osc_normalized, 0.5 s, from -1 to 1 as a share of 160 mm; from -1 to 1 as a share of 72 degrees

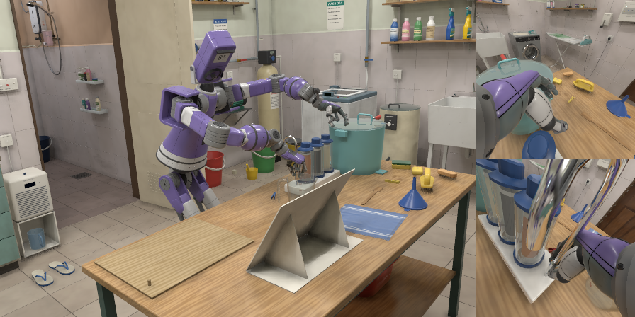R 535 3 100, -4 23 -97, 97 25 2, 12, tips 15 31 124, 24 57 125, 6 57 125, -10 43 56. L 654 263 290, 46 -35 -82, -60 -80 0, 63, tips 15 -8 124, 24 -86 125, 6 -86 125, -10 -41 66. Base. Camera 1233 -1778 742, -47 84 -28, 88 48 -5

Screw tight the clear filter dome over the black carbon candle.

[-0.005, 0.016, -0.079, -0.003, -0.005, -0.001, 1.00, -0.008, 0.000, 0.000, 0.000, 0.000, 0.000, 0.000, 0.000, 0.000, 0.000, 0.000, 0.000, 0.000, 0.000, 0.000, 0.000, 0.000, 0.000, -0.32, 0.000, 0.000, 0.000, 0.000, 0.000, 0.000, 0.000, 0.000, 0.000, 0.000, 0.000, 0.000, 0.000, 0.000, 0.000]
